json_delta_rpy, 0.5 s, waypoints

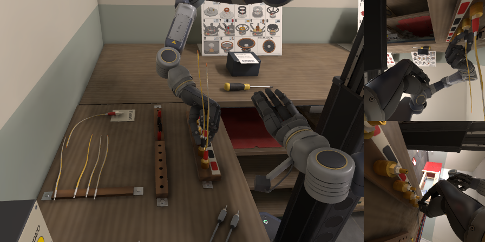R 315 3 63, 19 76 -62, -97 24 0, 0, tips 14 36 124, 16 57 125, 6 44 68, -10 40 60, -21 40 55. L 204 33 196, 34 -82 46, 48 57 66, 0, tips 15 -41 123, 22 -51 126, 4 -50 125, -12 -51 122, -27 -53 109. Base. Camera 466 542 493, -14 -82 -56, -99 15 3

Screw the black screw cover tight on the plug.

{"right": {"position": {"x": -1.6, "y": 2.3, "z": 1.0}, "rotation": {"roll": 0.7, "pitch": 0.3, "yaw": -46.6}, "thumb": {"thumb_x": 1.9, "thumb_y": 9.3, "thumb_z": -2.7}, "index": {"index_x": 1.5, "index_y": -8.9, "index_z": -3.1}, "middle": {"middle_x": 0.0, "middle_y": 0.1, "middle_z": -3.9}, "ring": {"ring_x": -0.4, "ring_y": 1.6, "ring_z": -3.6}, "little": {"little_x": 0.0, "little_y": 0.5, "little_z": -2.2}}, "left": {"position": {"x": 0.6, "y": -0.1, "z": -0.1}, "thumb": {"thumb_x": 0.1, "thumb_y": -2.3, "thumb_z": -0.6}, "index": {"index_x": -0.9, "index_y": 3.1, "index_z": -1.1}, "middle": {"middle_x": 0.1, "middle_y": 0.5, "middle_z": -0.3}, "ring": {"ring_x": 0.0, "ring_y": -0.2, "ring_z": 0.0}, "little": {"little_x": 0.3, "little_y": -0.1, "little_z": -0.1}}, "base": {"forward": 0.1, "left": 0.0, "turn_left": 0.0}}
